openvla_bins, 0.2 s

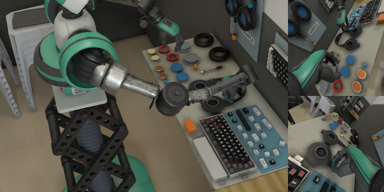R 348 6 1775, 9 74 67, -36 -60 71, 12, tips 15 32 125, 24 58 126, 6 60 125, -10 42 57, -22 41 52. L 121 -212 1907, 9 74 67, -95 -15 28, 26, tips 15 -26 125, 24 -68 125, 6 -67 125, -10 -40 66, -21 -40 59. Base. Camera 1249, -9 -74 -66

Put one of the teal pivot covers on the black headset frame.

128 130 131 128 128 128 0 128 128 128 128 128 128 128 128 128 127 129 128 128 128 128 128 128 128 128 128 128 70 128 128 128 128 128 128 128 128 128 128 128 128 128 128 128 128 128 128
